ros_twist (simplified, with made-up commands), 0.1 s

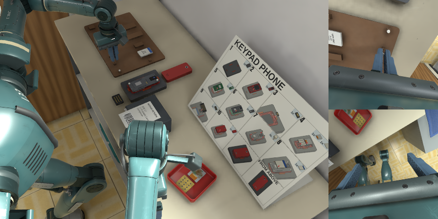R 374 -182 220, 0 0 -100, 0 -100 0, 110. L 342 434 51, 0 0 -100, -96 -29 0, 5. Base. Camera 348 -430 841, 13 58 -80, 98 -21 0

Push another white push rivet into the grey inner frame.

right_twist: {linear: {x: 0.000, y: 0.000, z: 0.000}, angular: {x: 0.00, y: 0.00, z: 0.00}}
right_gripper: {position: 0.110}
left_twist: {linear: {x: 0.012, y: -0.033, z: 0.082}, angular: {x: 0.00, y: 0.00, z: 0.00}}
left_gripper: {position: 0.000}
cmd_vel: {linear: {x: 0.000, y: 0.000}, angular: {z: 0.00}}
